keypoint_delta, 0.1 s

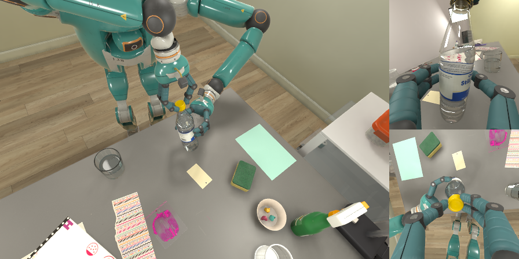R 0 444 379, 23 97 -12, -86 14 -49, 21, tips 0 -18 145, 12 19 146, -12 21 147. L 29 565 367, -44 -1 -90, -87 25 43, 52, tips 0 37 145, 12 -31 146, -12 -32 146. Camera 690, 8 84 54, 100 -9 0

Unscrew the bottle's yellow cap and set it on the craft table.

R499499501488502492513498507t500527487i500480493m500478491 L500500500513495494487503507t500482496i500513497m500513497
